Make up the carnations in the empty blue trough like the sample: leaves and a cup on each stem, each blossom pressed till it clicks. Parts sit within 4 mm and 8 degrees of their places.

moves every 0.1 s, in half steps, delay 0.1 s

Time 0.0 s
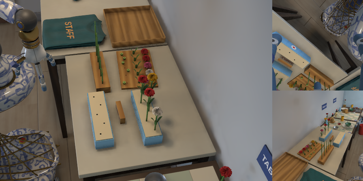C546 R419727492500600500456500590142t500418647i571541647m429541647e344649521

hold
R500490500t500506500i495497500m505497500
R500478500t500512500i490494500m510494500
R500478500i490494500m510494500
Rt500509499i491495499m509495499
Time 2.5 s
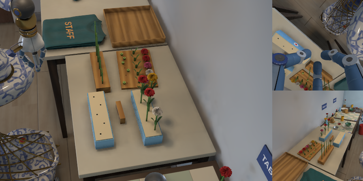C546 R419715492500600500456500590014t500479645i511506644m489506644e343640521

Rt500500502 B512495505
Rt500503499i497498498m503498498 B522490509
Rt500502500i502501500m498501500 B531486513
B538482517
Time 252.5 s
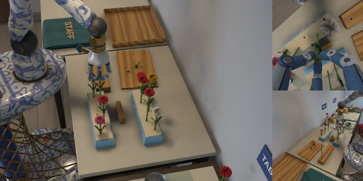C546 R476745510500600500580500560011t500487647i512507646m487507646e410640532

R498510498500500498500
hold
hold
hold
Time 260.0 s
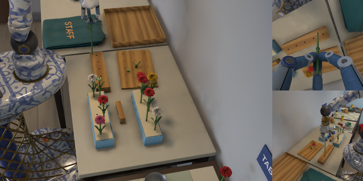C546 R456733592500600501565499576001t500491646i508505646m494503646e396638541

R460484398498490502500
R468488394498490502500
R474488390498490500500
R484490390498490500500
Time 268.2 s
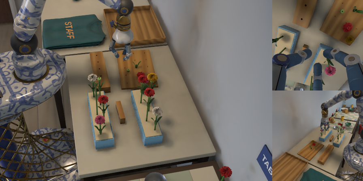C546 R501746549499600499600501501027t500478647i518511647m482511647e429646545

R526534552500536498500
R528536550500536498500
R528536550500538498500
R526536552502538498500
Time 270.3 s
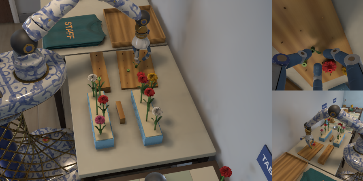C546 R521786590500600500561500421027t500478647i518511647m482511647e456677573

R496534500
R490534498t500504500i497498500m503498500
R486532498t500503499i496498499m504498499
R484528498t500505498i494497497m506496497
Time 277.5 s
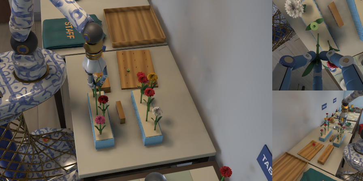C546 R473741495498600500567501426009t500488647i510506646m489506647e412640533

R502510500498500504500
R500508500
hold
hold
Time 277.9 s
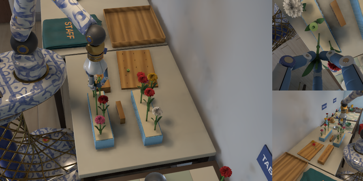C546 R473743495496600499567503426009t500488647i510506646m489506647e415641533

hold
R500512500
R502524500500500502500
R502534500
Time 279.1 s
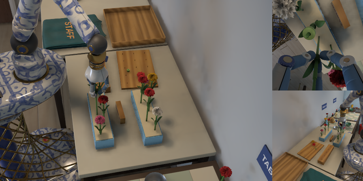C546 R474753495495600500567503426011t500486647i512507647m488507647e423643533

Rt500494500i505503500m495503500
Rt500493500i506503500m494504500
Ri505503500m495503500
hold
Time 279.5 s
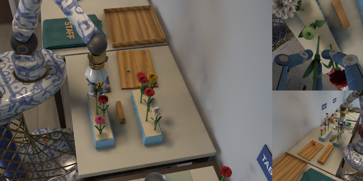C546 R474753495495600500567503426023t500480647i516509646m483510647e423643533

hold
hold
R502496500
R510484502
R516470504500500498500
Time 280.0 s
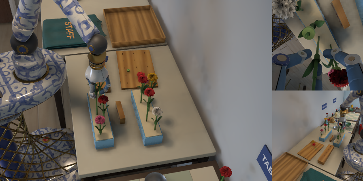C546 R474753495494600500567503426027t500478647i518511647m482511647e423643533

R518460504
R516454504500500496500
R510448502
R504448500
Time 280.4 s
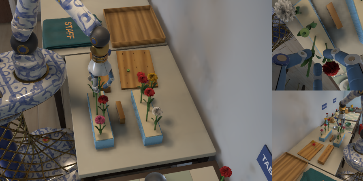C546 R478742496497600499567502426027t500478647i518511647m482511647e418642534

R504456502
R510470508502498500500t500503500i498499500m502499500
R524492520502494500500t500504498i496498498m505497498
R538512534500492500500t500502500i498499500m502499500
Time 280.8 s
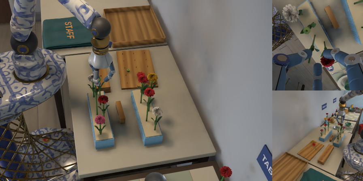C546 R479735497497600500568502426025t500480647i518510647m482510647e415641534

R548530552500490500500
R552540566500486498500
R552546576500482498500
R548548582502482498500
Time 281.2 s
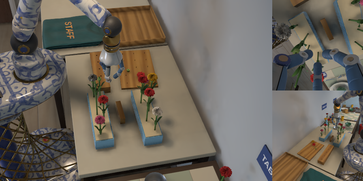C546 R491744512497600500575502434022t500481647i516509647m484510647e425644538

R542548584502482498500
R536548586500480498500
R532548588500480498500
R528548590502480498500
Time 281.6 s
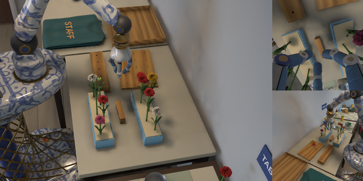C546 R498753528498600499583502444022t500481647i516509647m484510647e431647542

R526546590502480498500
R522546592502478498500
R518548594502480498500
R516548592502480498500
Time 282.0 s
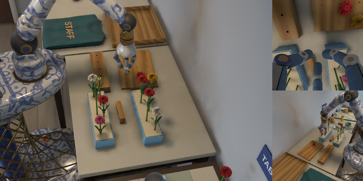C546 R503763548498600500591502458022t500481647i516509647m484510647e438651549

R514548592500480498500
R510548592500482498500
R508550590502484498500
R504552584502486498500
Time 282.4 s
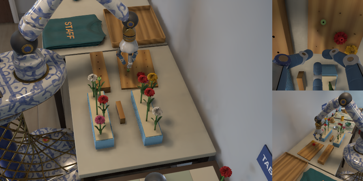C546 R506774568499600500596501471022t500481647i516509647m484510647e444658558

R502548566502490498500
R498544548500494498500
R498538524
R500532508
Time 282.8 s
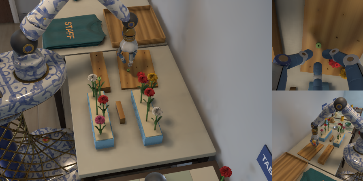C546 R506785581500600499597500477022t500481647i516509647m484510647e449665566

R502518500502500500500
R500506498
hold
hold
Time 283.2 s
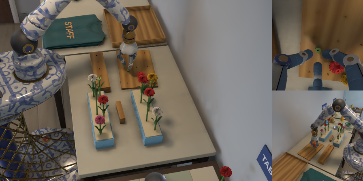C546 R506788581500600500597500477022t500481647i516509647m484510647e451667567

R500514498500498500500
R500528496
R502536498
R500534500
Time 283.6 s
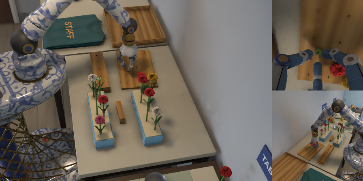C546 R506792581500600500597501478022t500481647i516509647m484510647e452669567

R500526500
R500518500t500503500i498499500m503498500
R500510500t500505500i496498500m505497500
R500504500t500505500
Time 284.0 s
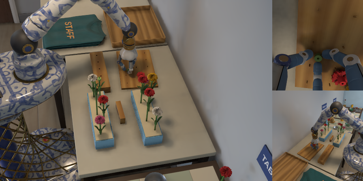C546 R506797581500600500598500478018t500483647i515509647m486508647e455672568

Rt500505500i496497500m505497500
Rt500505500i496497500m505497500
Rt500501499i498499499m502499499
Rt500504497i494497496m506497496
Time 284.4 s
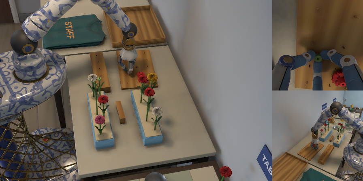C546 R506797581500600500598500478012t500487648i513507648m488507648e455672568

R500498498i494497496
R500484498t500504498i495497497m505497497
R498464494
R492446480
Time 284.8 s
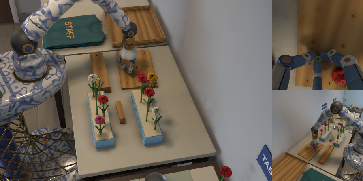C546 R506795580500600500598500478011t500487646i513507646m489506647e454672568

R484436464
R478432446
R474430432
R470432424
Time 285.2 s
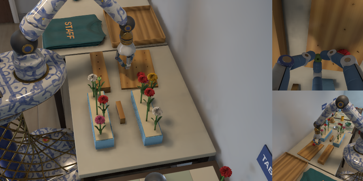C546 R502780569500600500598500478011t500486646i513507646m489506647e445659559

R470436422
R468438420
R468440420
R468442418
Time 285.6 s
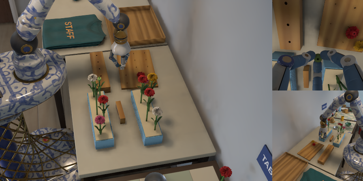C546 R495766552500600501598500478011t500486646i513507646m489506647e434649549

R468442418
R468442418
R468442418
R468444418
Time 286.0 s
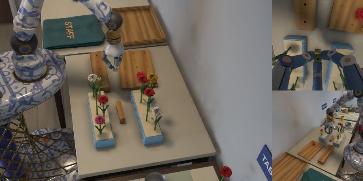C546 R489755537500600501598500478011t500486646i513507646m489506647e425644543

R468442416
R468442416
R470442416
R470442418
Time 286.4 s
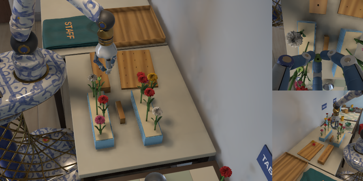C546 R482741517500600500598500478011t500486646i513507646m489506647e412640535

R470442418
R470446422
R474452430
R480466444
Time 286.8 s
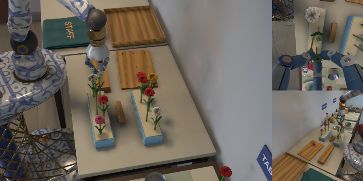C546 R476731502500600500598500478011t500486646i513507646m489506646e407639533

R484480458
R492504478
R498520492m505499498
R500518500
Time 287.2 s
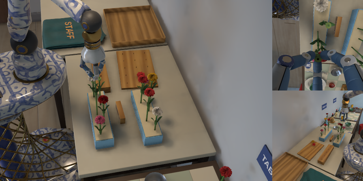C546 R473728494500600500598500478011t500486646i513507646m489506647e406639532

R500506500
hold
hold
hold
R500502502
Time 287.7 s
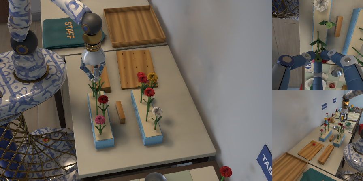C546 R473730494500600500598500478011t500487646i513507646m489507647e407639532

R500506504
R500510504
R500510504
R500510504
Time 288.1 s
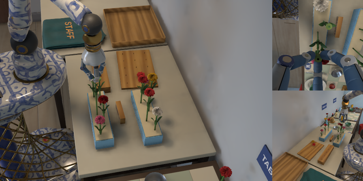C546 R473732495500600500598500478011t500487646i513507646m489507647e407639532

R500508500
R500506496
R500506496
R500508498
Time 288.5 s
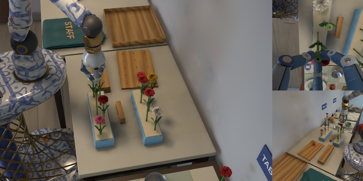C546 R473733495500600500598500478011t500487646i513507646m489507647e408639532

R500510500
R500510502
R500510502
R500510500i494498498m504497498
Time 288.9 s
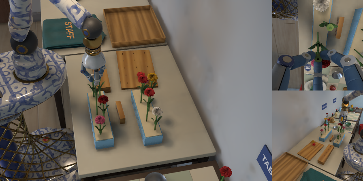C546 R473735495500600500598500478011t500487646i513507646m489507647e409640532

R500512500
R500512500
R500510500
R500510500
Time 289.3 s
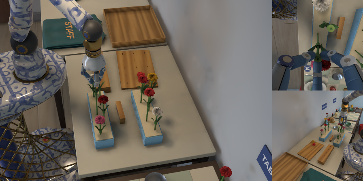C546 R473738495500600500598500478011t500487646i512508647m488506647e410640532

R500508500
hold
hold
hold
Rt500503499i495496497m506499497
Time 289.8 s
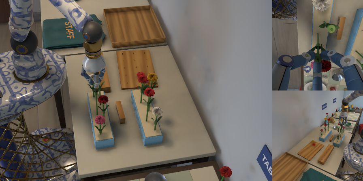C546 R473739495500600500598500478011t500487646i512508647m488506647e410640532

hold
hold
hold
hold
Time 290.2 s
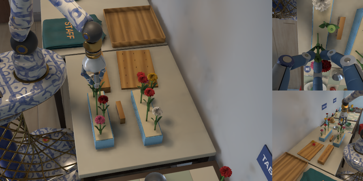C546 R473739495500600500598500478011t500486647i513507646m489507646e410640532

hold
Rt500502499i496498498m503499499
R500502500t500501500i499500500m501500500
Rt500499500i501500500m499500500
Rt500498500i501501500m499501500
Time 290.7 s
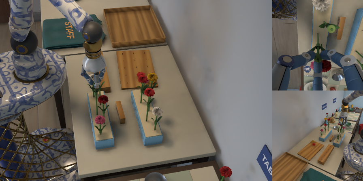C546 R473739495500600500598500478013t500486647i514507647m488507647e411640532

Rt500497500i502501500m498501500
Rt500497500i502501500m498502500
Rt500496500i503502500m497502500
Rm497502500
R500496500m497501500
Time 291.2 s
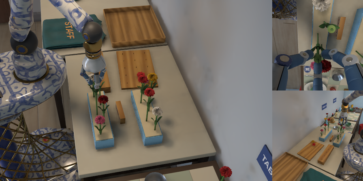C546 R473739495500600500598500478021t500481647i516509647m485509647e411640532

R500482500
R502466502t500498500i502501500m497501500
R506458508t500492500i507504500m493504500
R512460518t500487500i511507500m488507500
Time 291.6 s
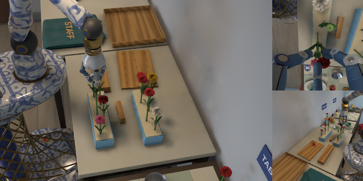C546 R474733496500600500598500478027t500478647i519510647m482510647e408639532

R526474538t500488500i510506500
R540490556
R552506572
R558518580i502501500
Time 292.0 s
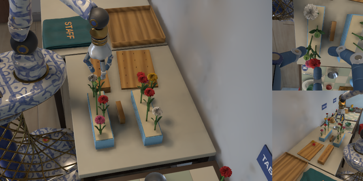C546 R482731507500600500598500478050t500467647i528516647m472516647e410640534

R560528580
R562536578
R562540574
R562542572
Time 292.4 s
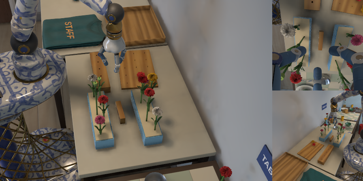C546 R493737522499600500598501478051t500466647i529517647m471516647e418642537

R562546570
R564548570
R564552568
R562554564
